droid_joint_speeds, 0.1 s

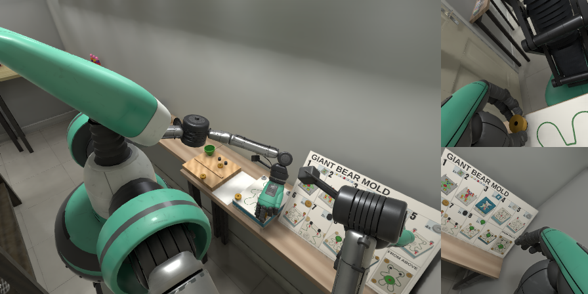R joints 2 66 46 128 78 -106 20, 339 -400 369, 0 0 -100, 100 0 0, 96, tips 15 -12 123, 21 106 124, 4 106 125, -13 107 122, -28 104 102. L joints 78 0 -94 52 117 -88 -108, 417 -77 68, 0 -1 -100, 91 41 -1, 20, tips 15 -30 125, 23 -66 125, 6 -65 125, -10 -43 56, -22 -42 51. Torso joints 347. Base. Camera -12 -479 810, 42 68 -60, 83 -55 -3

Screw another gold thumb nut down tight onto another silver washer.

[0.00, 0.01, -0.01, 0.00, 0.00, 0.00, 0.01, 0.00, 0.000, 0.000, 0.000, 0.000, 0.000, 0.000, 0.000, 0.000, 0.000, 0.000, 0.000, 0.000, 0.000, 0.000, 0.000, 0.01, -0.04, -0.01, -0.03, -0.04, -0.05, -0.06, 0.94, -0.008, 0.000, -0.011, 0.000, 0.000, 0.000, 0.000, 0.000, 0.000, 0.000, 0.000, 0.000, 0.000, 0.000, 0.000, 0.000, 0.000, 0.000, 0.00]
